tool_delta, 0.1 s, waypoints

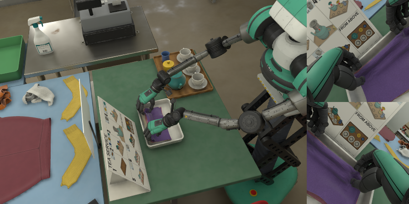R -131 1237 1078, -10 99 -11, -90 -14 -41, 25, tips 15 27 124, 21 67 126, 4 66 126, -13 67 122, -27 69 109. L -91 1236 919, -15 99 4, 99 15 2, 25, tips 15 -27 125, 21 -67 126, 4 -66 125, -13 -67 122, -27 -68 110. Base. Camera 1282, -5 73 68, 100 7 0

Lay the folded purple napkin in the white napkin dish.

R500501494500500500501t500500500i500500500m500501500r500500500l500500500 L500499494500501499501t500500500i500499499m500500500r500499499l499500500 B500500500
